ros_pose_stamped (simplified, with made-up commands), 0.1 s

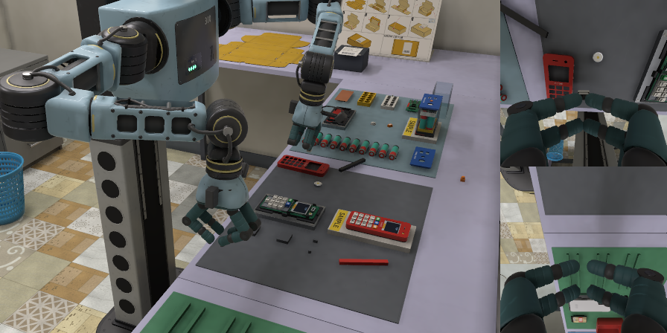R 372 -418 927, 0 -13 -99, 100 0 0, 7, tips 19 -12 110, 19 12 109, -19 12 109, -19 -12 109. L 363 73 884, -12 0 -99, 4 -100 -1, 2, tips 19 9 110, 19 -9 110, -19 -7 109, -19 6 109. Base. Camera 713 -1099 1492, -34 81 -48, 92 39 0
right_pose: {position: {x: 0.3719, y: -0.4183, z: 0.9271}, orientation: {x: 0.705, y: 0.706, z: -0.046, w: 0.043}}
right_gripper: {position: 0.0075}
right_thumb: {thumb_x: 0.0186, thumb_y: -0.0120, thumb_z: 0.1095}
right_index: {index_x: 0.0186, index_y: 0.0117, index_z: 0.1092}
right_middle: {middle_x: -0.0186, middle_y: 0.0116, middle_z: 0.1086}
right_ring: {ring_x: -0.0186, ring_y: -0.0121, ring_z: 0.1092}
left_pose: {position: {x: 0.3629, y: 0.0733, z: 0.8838}, orientation: {x: -0.998, y: -0.018, z: 0.060, w: 0.002}}
left_gripper: {position: 0.0023}
left_thumb: {thumb_x: 0.0186, thumb_y: 0.0090, thumb_z: 0.1099}
left_index: {index_x: 0.0186, index_y: -0.0095, index_z: 0.1099}
left_middle: {middle_x: -0.0186, middle_y: -0.0074, middle_z: 0.1085}
left_ring: {ring_x: -0.0186, ring_y: 0.0063, ring_z: 0.1086}
base: {forward: 0.0000, left: 0.0000, turn_left: 0.000}

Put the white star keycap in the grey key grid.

right_pose: {position: {x: 0.3719, y: -0.4184, z: 0.9271}, orientation: {x: 0.705, y: 0.706, z: -0.046, w: 0.043}}
right_gripper: {position: 0.0079}
right_thumb: {thumb_x: 0.0186, thumb_y: -0.0128, thumb_z: 0.1093}
right_index: {index_x: 0.0186, index_y: 0.0118, index_z: 0.1091}
right_middle: {middle_x: -0.0186, middle_y: 0.0111, middle_z: 0.1084}
right_ring: {ring_x: -0.0186, ring_y: -0.0116, ring_z: 0.1090}
left_pose: {position: {x: 0.3412, y: -0.0025, z: 0.8833}, orientation: {x: -0.998, y: -0.011, z: 0.058, w: -0.001}}
left_gripper: {position: 0.0000}
left_thumb: {thumb_x: 0.0186, thumb_y: 0.0063, thumb_z: 0.1083}
left_index: {index_x: 0.0186, index_y: -0.0056, index_z: 0.1080}
left_middle: {middle_x: -0.0186, middle_y: -0.0068, middle_z: 0.1077}
left_ring: {ring_x: -0.0186, ring_y: 0.0057, ring_z: 0.1084}
